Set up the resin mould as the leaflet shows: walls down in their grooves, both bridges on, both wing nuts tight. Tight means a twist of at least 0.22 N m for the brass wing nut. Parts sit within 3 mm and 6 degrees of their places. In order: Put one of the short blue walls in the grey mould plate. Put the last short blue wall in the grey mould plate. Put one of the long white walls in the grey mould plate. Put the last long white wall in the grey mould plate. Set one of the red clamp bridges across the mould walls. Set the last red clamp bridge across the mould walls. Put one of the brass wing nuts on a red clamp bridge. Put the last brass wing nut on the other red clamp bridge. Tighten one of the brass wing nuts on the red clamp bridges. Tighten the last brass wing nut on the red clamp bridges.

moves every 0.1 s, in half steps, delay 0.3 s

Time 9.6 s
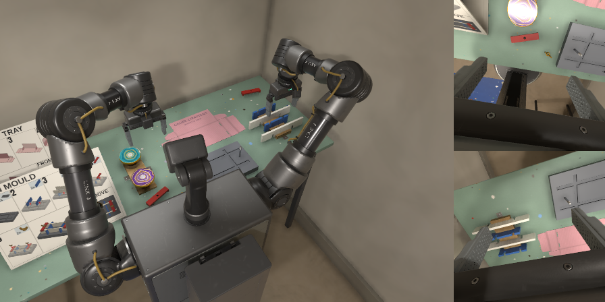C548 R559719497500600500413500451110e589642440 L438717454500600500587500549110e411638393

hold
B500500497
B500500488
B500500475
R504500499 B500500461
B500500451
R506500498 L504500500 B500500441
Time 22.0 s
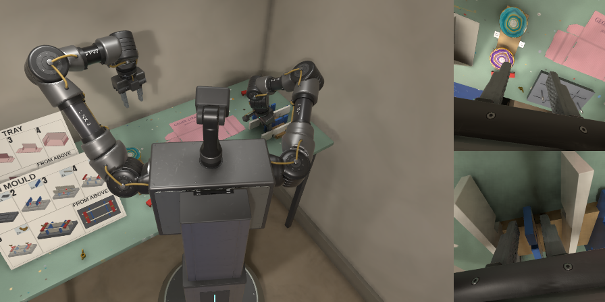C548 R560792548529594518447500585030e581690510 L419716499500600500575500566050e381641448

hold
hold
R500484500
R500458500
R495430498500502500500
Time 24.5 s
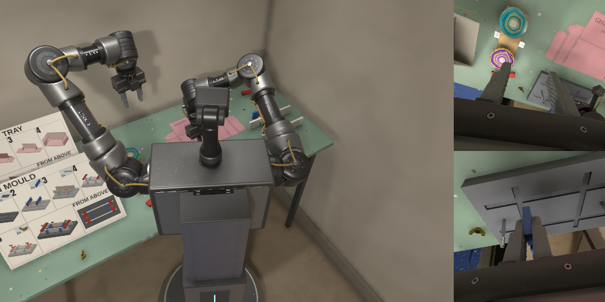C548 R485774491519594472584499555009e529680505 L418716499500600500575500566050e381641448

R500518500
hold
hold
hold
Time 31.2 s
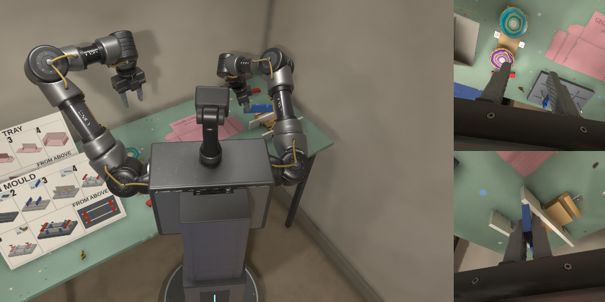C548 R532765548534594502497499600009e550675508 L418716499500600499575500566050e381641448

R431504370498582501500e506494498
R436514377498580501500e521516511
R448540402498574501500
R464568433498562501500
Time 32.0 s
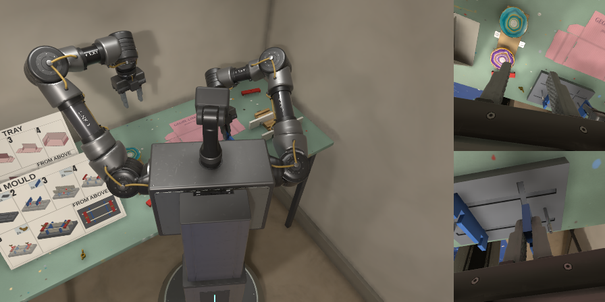C548 R509771505519594472583499556009e549675507 L419716499500600500575500566050e381641448

R499524498
hold
hold
hold
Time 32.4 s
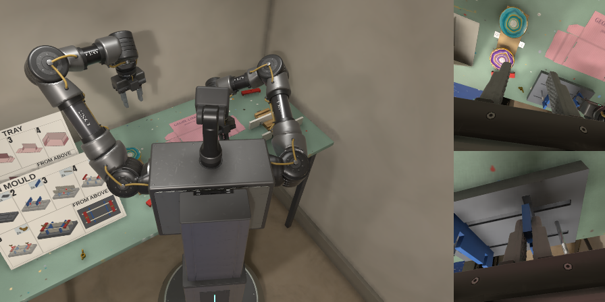C548 R508782504518594471585500552009e549685511 L418716499500600500575500566050e381641448

hold
R500502500
R502504499
R504508500
R504510500
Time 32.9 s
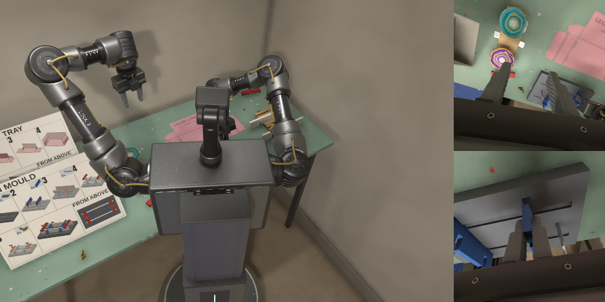C548 R508783504518594471585500552009e549686511 L419716499500600500575500566050e381641448

R502512499
R499514498
R500516500
R500514500
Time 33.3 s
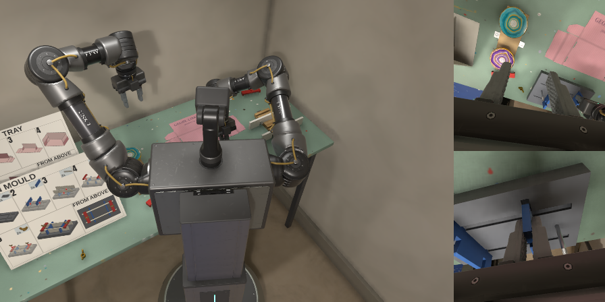C548 R509784505518594471585500552009e549687512 L419716499500600500575500566050e381641448

R500508500
hold
hold
R500502500498500501521
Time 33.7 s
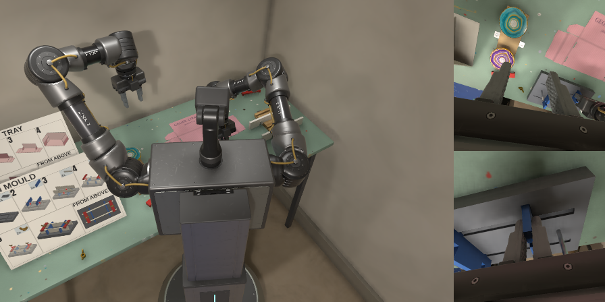C548 R509787504518594471585500552009e548689512 L419716499500600500575500566050e381641448

hold
hold
hold
hold
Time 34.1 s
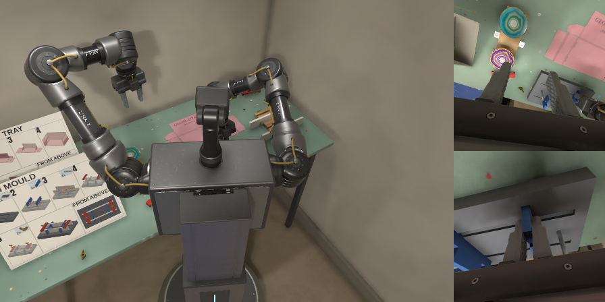C548 R509787504518594471585500552011e548689512 L419716499500600500575500566050e381641448

hold
R497488503
R493468509
R494448517
R500438522502496499500
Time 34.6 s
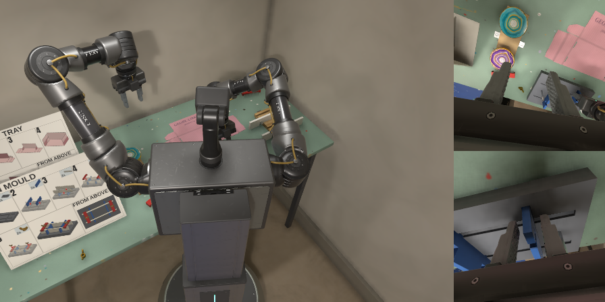C548 R509788504518594470585500552030e548689512 L419716499500600500575500566050e381641448

R519434527505480502500
R544430537509452507500e519420471
R574438547511426511500
R597454553512412515500
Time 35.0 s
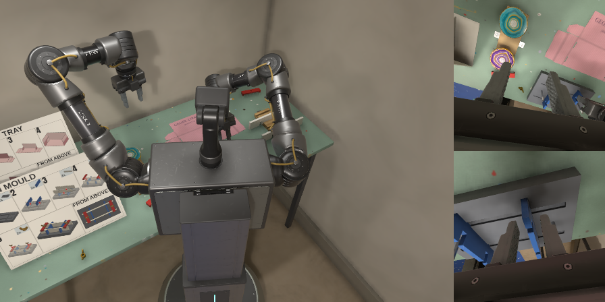C548 R508778508518594472584500554030e548683510 L419716499500600500575500566050e381641448

R612480552511408517500
R618498551507408519500e627482479
R617518548503408520500e642518486
R612532547502408521500e652552489
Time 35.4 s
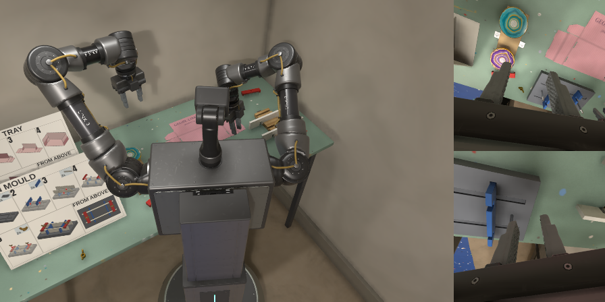C548 R523767517520597489547500588030e556669505 L418716499500600500575500566050e381641448

R602546542499412520500e643570488
R588556535496418517500e615576488
R568560526496432512500e583570492
R542556516497456508500e552560497
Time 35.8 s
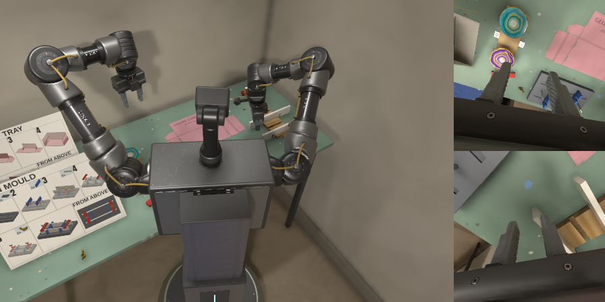C548 R546771527509600501486500599030e584670502 L419716499500600500575500566050e381641448

R523552509500476504500e527554505
R510550505
R505546502
R502542499
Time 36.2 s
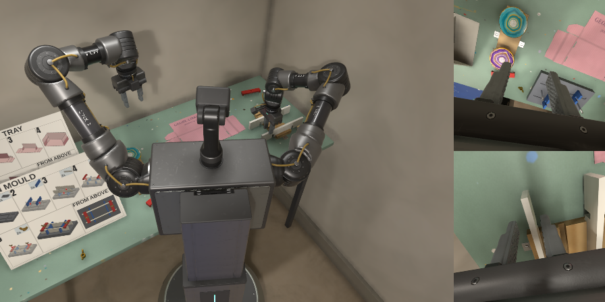C548 R558782532500600500448500586030e602684500 L419716499500600500575500566050e381641448

R502528499
R500514500
hold
hold
